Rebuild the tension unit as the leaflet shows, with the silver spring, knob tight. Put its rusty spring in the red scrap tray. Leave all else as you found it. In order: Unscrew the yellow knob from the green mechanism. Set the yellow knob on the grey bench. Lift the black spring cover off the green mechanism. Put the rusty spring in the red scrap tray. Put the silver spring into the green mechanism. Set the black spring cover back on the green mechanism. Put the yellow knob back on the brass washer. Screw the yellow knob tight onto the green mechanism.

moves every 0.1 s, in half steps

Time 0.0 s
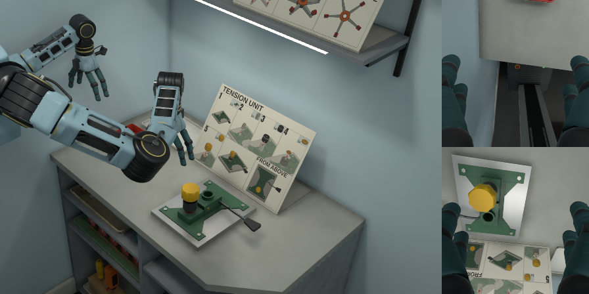C535 R482730568500600500420500560112t519434631i519566631m481566631r481434631e472681492 L408724643500600500580500440112t519566631i519434631m481434631r481566631e349693600

R497498500 L497498500
hold
R494498500 B500499499
R490498501 B501498499
R489500503 L497500497 B502497499
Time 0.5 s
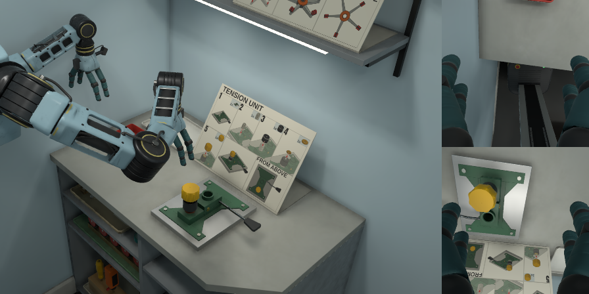C535 R482730568500600500420500560112t519434631i519566631m481566631r481434631e472681492 L408724643500600500580500440112t519566631i519434631m481434631r481566631e350693600

R486500505500498500500 B502496498
R484500507 L499500499 B502495497
R480498508 B503494496
R477498508500498500500 B504494496
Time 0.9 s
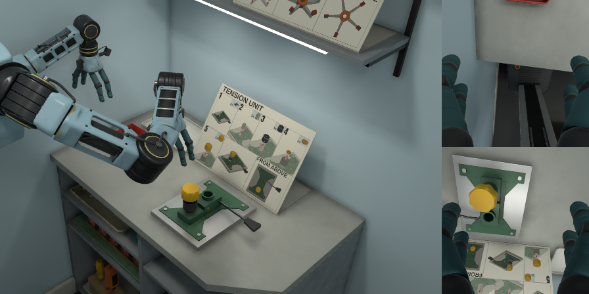C535 R482730568500600500420500560112t519434631i519566631m481566631r481434631e474681492 L412725642500600500580500440112t519566631i519434631m481434631r481566631e353693600

R474498511 B504493496
R470498513500498500500 B504492495
R469498514500498500500 B505491495
R467498513500498500500 B505490495
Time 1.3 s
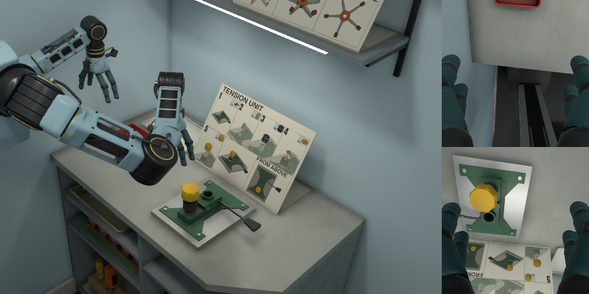C535 R482730568500600500420500560112t519434631i519566631m481566631r481434631e477682492 L417724641500600500579500438112t519566631i519434631m481434631r481566631e358693599

R465500516500496500500 B505490494
R462500516 B506489493
R459498519500496500500 B506488493
R458498521 B506488493
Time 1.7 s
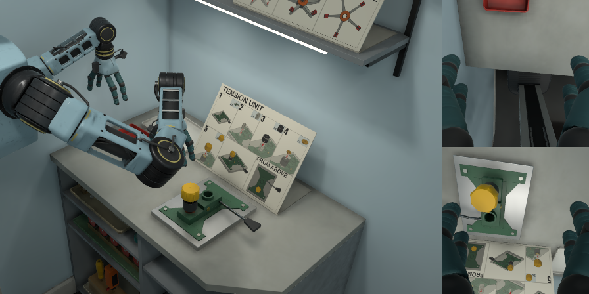C535 R483730568500600500420500560112t519434631i519566631m481566631r481434631e481684492 L424724639500600500578500437112t519566631i519434631m481434631r481566631e365693598

R457498519500496500500 B507487492
R454498520 B507486492
R453500522501496501500 B507486492
R453500522501496501500 B507486492
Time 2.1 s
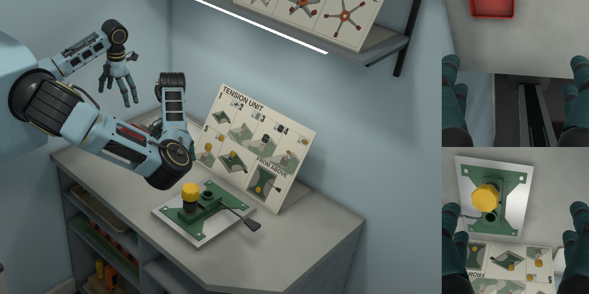C535 R483730567500600500420500560112t519434631i519566631m481566631r481434631e485686492 L435725636500600500576500435112t519566631i519434631m481434631r481566631e374693597

R450498522500494500500 B507486492
R450498523 B507486492
R448498523500496500500 B508485491
R446500525502496501500 B508485491
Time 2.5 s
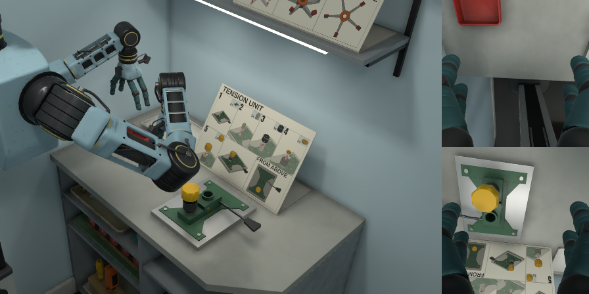C535 R483730567500600499420500560112t519434631i519566631m481566631r481434631e490687492 L445724633500600500574500433112t519566631i519434631m481434631r481566631e383693595

R449500525502496501500 B508485491
R451498524501496498500 B508485491
R449498523501496498500 B508485491
R448498522500496500500 B507485491
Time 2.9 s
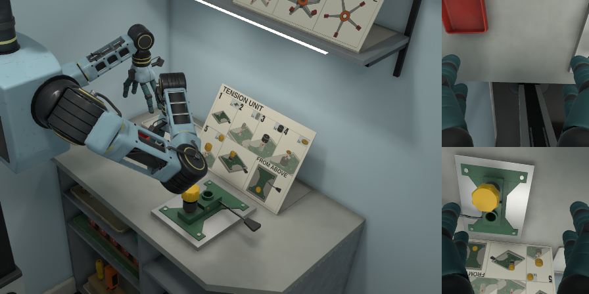C535 R483730567500600500420500560112t519434631i519566631m481566631r481434631e494689493 L456725629500600500573500431112t519566631i519434631m481434631r481566631e392693593

R448498522500496500500 B507485491
R448498523500494500500 B508485492
R450498524 B508486492
R452500523502496501500 B507486492
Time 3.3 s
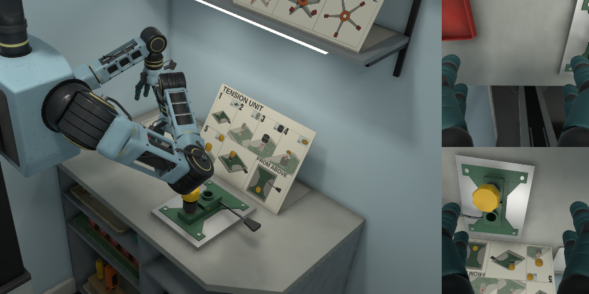C535 R483730567500600500420501560112t519434631i519566631m481566631r481434631e498690494 L466724625500600500571500429112t519566631i519434631m481434631r481566631e402693591

R453500522502496501500 B507486492
R454498520 B507487492
R457498518500496500500 B506488492
R458498519500496500500 B506488493
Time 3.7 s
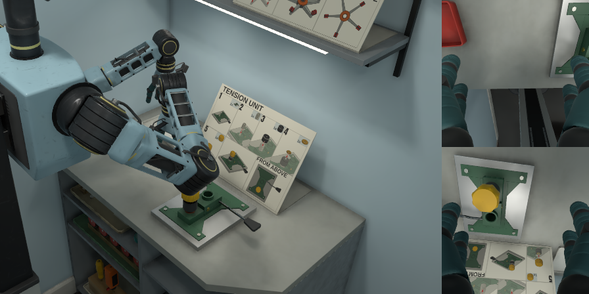C535 R483730567500600500420500560112t519434631i519566631m481566631r481434631e501691494 L475725621500600500569500428112t519566631i519434631m481434631r481566631e410693589

R459498519500496500500 B506488494
R463500517 B506489494
R465500514500498500500 B505490494
R465498514500496500500 B505491494
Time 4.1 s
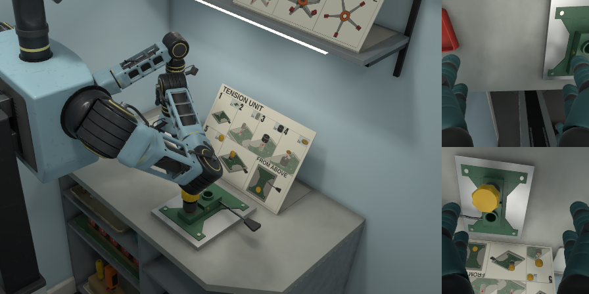C535 R483730567500600500420500560112t519434631i519566631m481566631r481434631e503691495 L483725618500600500568500426112t519566631i519434631m481434631r481566631e417693587

R468498514 B504491495
R472498512 B504492495
R474500509502498501500 B504493496
R477498509 B503494497
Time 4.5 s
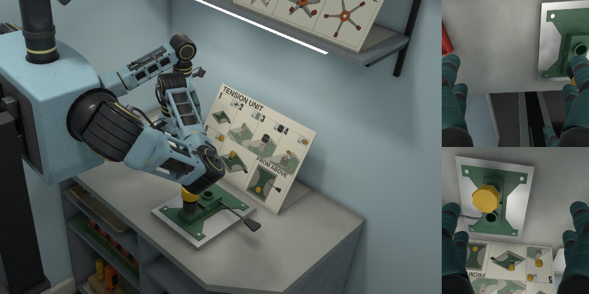C535 R483730567500600500420500560112t519434631i519566631m481566631r481434631e504691496 L488724615500600500566500425112t519566631i519434631m481434631r481566631e422693585

R480500508 B503495497
R483498508 B502496497
R487498505500498500500 B502496498
R489498502
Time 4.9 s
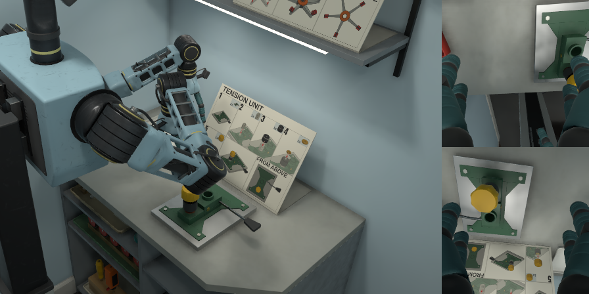C535 R483730567500600500420500560112t519434631i519566631m481566631r481434631e505691496 L491725614500600500566500425112t519566631i519434631m481434631r481566631e425693584

R493500500 B501498499
hold
hold
hold
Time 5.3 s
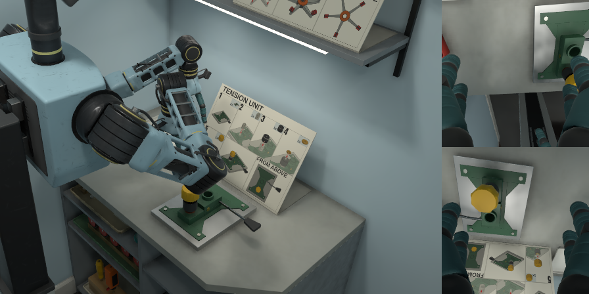C535 R483730567500600500420500560112t519434631i519566631m481566631r481434631e505691496 L492725614500600500566500425112t519566631i519434631m481434631r481566631e425693584

hold
hold
hold
R499498497e501504503 Le505504503
Re502508504
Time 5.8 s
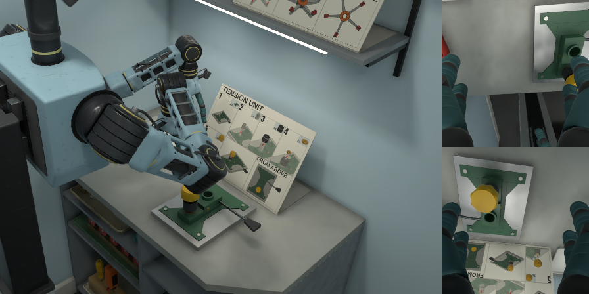C535 R483730567500600500420500560112t519434631i519566631m481566631r481434631e505691496 L492725614500600500566500425112t519566631i519434631m481434631r481566631e425694584

Re503512507 Le501508513
Re503514507 L498496499e496504528
Re502516508 Le488502543
Re503518509 Le488500547
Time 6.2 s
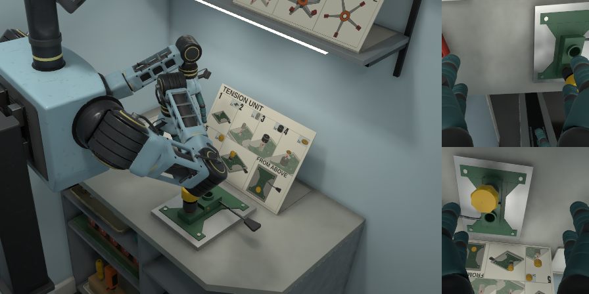C535 R483730567500600500420500560112t519434631i519566631m481566631r481434631e506694497 L492724614500600500566500425112t519566631i519434631m481434631r481566631e425695588

Re503520509 Le489500545
R498498499e502522511 Le491500542
Re502526511 Le494500542
Re503526514 Le495502540
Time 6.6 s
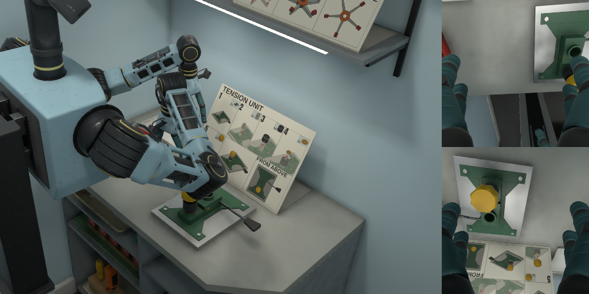C535 R483730567500600500420500560112t519434631i519566631m481566631r481434631e506698498 L492724614500600500566501425112t519566631i519434631m481434631r481566631e422696595

Re504528515 Le496502538
Re507526514 Le498502535
Re513518516 Le499502533
Re520510516 Le500502529
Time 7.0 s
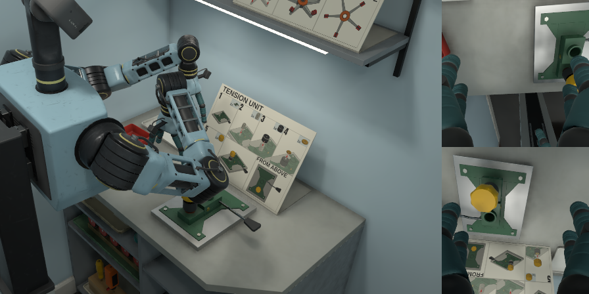C535 R483730567500600500420500560112t519434631i519566631m481566631r481434631e507703500 L492724614500600500566500425112t519566631i519434631m481434631r481566631e421697602

R499498497e524504514 Le501502527
Re524502514 Le501500524
Re523502513 Le502500523
Re521502512 L498498496e501500520
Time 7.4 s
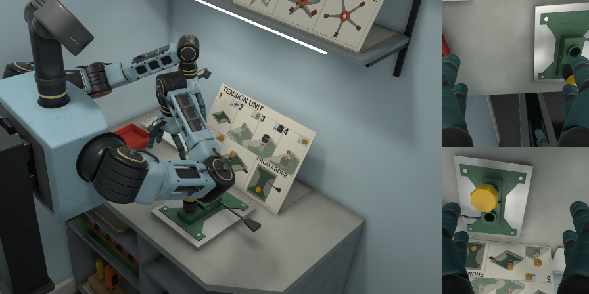C535 R483730567500600500420500560112t519434631i519566631m481566631r481434631e512703503 L492724614500600500566500425112t519566631i519434631m481434631r481566631e421697607

Re519500511 Le503500517
Re518500509 Le503500514
Re513502509 Le504502512
Re511504509 Le504502508
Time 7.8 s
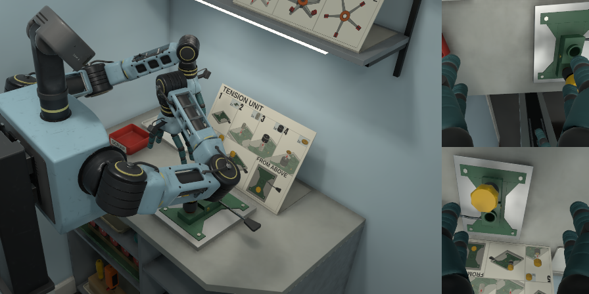C535 R483730567500600500420500560112t519434631i519566631m481566631r481434631e515704504 L492724614500600500566500425112t519566631i519434631m481434631r481566631e421698610

Re509504508 Le506502506
Re508504506 Le504502505
Re507504507 Le505504503
Re506506506 Le505504503
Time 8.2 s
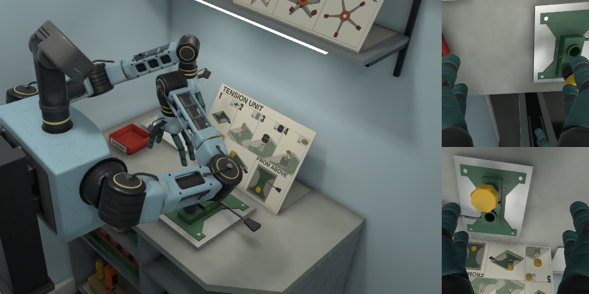C535 R483730567500600500420500560112t519434631i519566631m481566631r481434631e516704506 L492724614500600500566500425112t519566631i519434631m481434631r481566631e421698611

Re506506506 Le504504501
Re504506505 Le504504501
Re504504505 Le506504499
Re502506504 Le505504496
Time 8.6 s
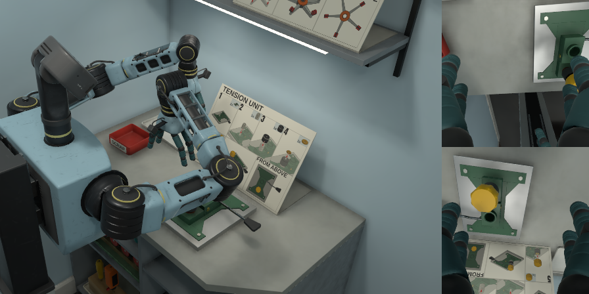C535 R483729567500600500420500560112t519434631i519566631m481566631r481434631e517705506 L492724614500600500566500425112t519566631i519434631m481434631r481566631e421699611

Re499508504 Le506506494
R499500497e498508503 Le507506493
Re498508503 Le506506492
Re497506501 Le506506492
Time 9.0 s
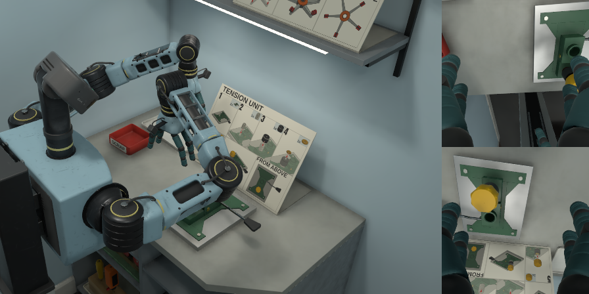C535 R483730567500600500420500560112t519434631i519566631m481566631r481434631e517707507 L492724614500600500566500425112t519566631i519434631m481434631r481566631e422700611

Re497504501 Le506504492
Re497504501 L499500497e504504491
Re497504501 Le503502492
Re497504501 Le503504492
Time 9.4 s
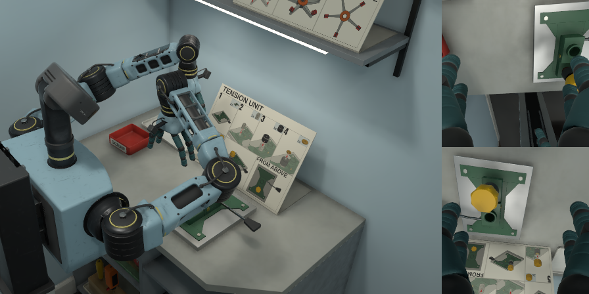C535 R483730567500600500420500560112t519434631i519566631m481566631r481434631e516707507 L492724614500600500566500425112t519566631i519434631m481434631r481566631e422701609

Re498502499 Le504502493
R499502497e498502499 Le503504495
Re498502499 Le503502495
L498502496
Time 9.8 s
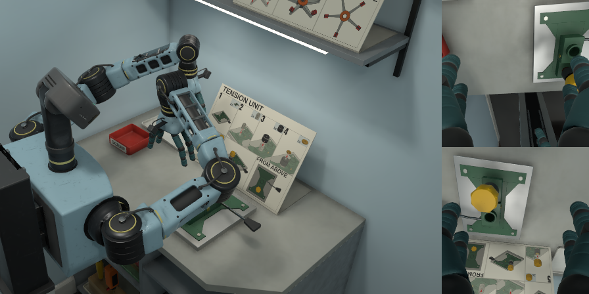C535 R483730567500600500420500560112t519434631i519566631m481566631r481434631e516707507 L492724614500600500566500425112t519566631i519434631m481434631r481566631e423701609

hold
L498500499
hold
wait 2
R506508494500502500500t500511500i500490500m500490500r500510500 L491506499t500489500i500511500m500511500r500489500
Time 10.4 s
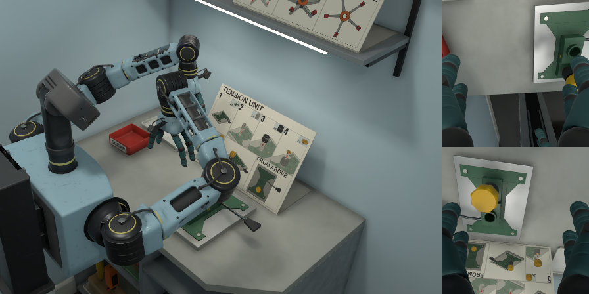C535 R483730567500600500420500560112t519434631i519566631m481566631r481434631e516707507 L492724614500600500566500425112t519566631i519434631m481434631r481566631e422701609

R515520488500504500500t500512500i500488500m500488500r500512500e515502481 L482514502t500488500i500512500m500512500r500488500e479504513
R532542481500506500500t500511500i500489500m500489500r500511500e529500460 L464528510500498500500t500489500i500511500m500511500r500489500e454504525
R549558473500510500500t500510499i500490499m500490499r500510499e539496442 L447542518t500489499i500511499m500511499r500489499e434502533
R560570468500512500500t500511500i500489500m500489500r500511500e542496434 L433556525500496500500t500489500i500511500m500511500r500489500e412504538
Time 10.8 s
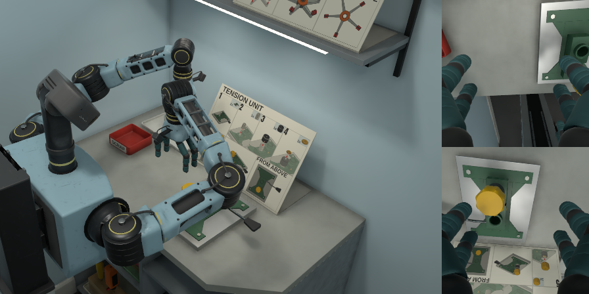C535 R488736565500600500422500563089t519448631i519553631m481553631r481447631e520708501 L487729616500600500566500425090t519553631i519447631m481447631r481553631e415702612

R560570468500512500500t500511500i500489500m500489500r500511500e537492434 L421568529t500488500i500511500m500511500r500489500e405514538
R547556473500510500500t500505500i500489500m500489500r500511500e526492447 L414572531499496502500t500488500i500512500m500512500r500488500
R532538481t500505500i500496500m500496500r500504500e516494465 L414572531497496501500t500488500i500512500m500512500r500488500
R518520488t500504500i500496500m500496500r500504500 L421568529497496501500t500488500i500511500m500511500r500489500
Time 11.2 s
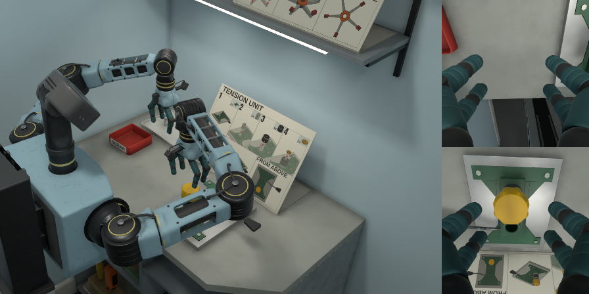C535 R497747560500600500426500567068t519457631i519542631m481542631r481458631e526706491 L473741621500600500568500427061t519538631i519460631m481460631r481540631e398705619

Rt500504500i500495500m500495500r500505500 L430560525500496500500t500490500i500512500m500512500r500488500
Rt500513498i500479497m500479497r500521497 L447544518t500495500i500506500m500506500r500494500
Rt500505499i500492499m500492499r500508499 L464528510t500496500i500505500m500505500r500495500
Rt500498500i500503500m500503500r500497500 L482514505499498502500t500497499i500504499m500504499r500496499
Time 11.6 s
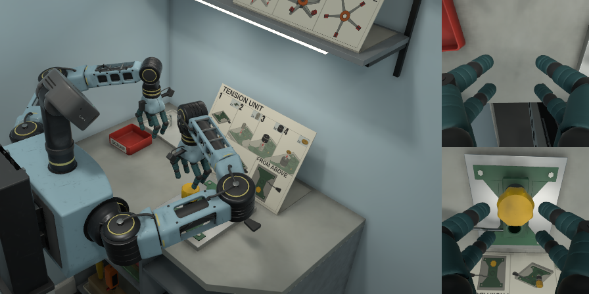C535 R498748560500600500426500568046t519468630i519529630m481529630r481471630e526706490 L462750625501600500569500428043t519529631i519469631m481469631r481531631e387710621

Lt500489497i500517496m500517496r500483496
Lt500496499i500507499m500507499r500493499
Lt500502501i500500501m500500501r500500501
Ri500501500m500501500r500499500
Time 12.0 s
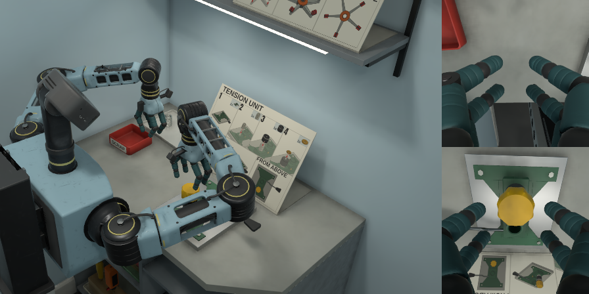C535 R498748560500600500426500568061t519461631i519539631m481539631r481461631e526706490 L462751626500600500570500428028t519523630i519478630m481478630r481522630e387710621

hold
Li500497500m500497500r500503500
R499498497 L501498496
hold
hold
